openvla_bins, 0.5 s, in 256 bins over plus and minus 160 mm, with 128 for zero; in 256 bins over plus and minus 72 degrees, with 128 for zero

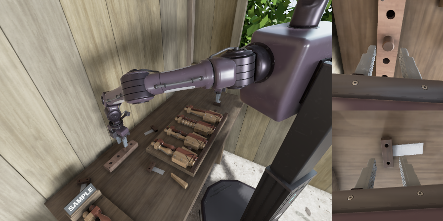R 398 -91 1247, 6 80 59, 48 -54 69, 38. L -241 179 894, 6 81 59, 83 29 -48, 39. Base. Camera 1546, -6 -81 -59

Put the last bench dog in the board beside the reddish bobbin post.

128 128 128 128 128 128 88 130 151 145 128 128 128 91 128 128 128
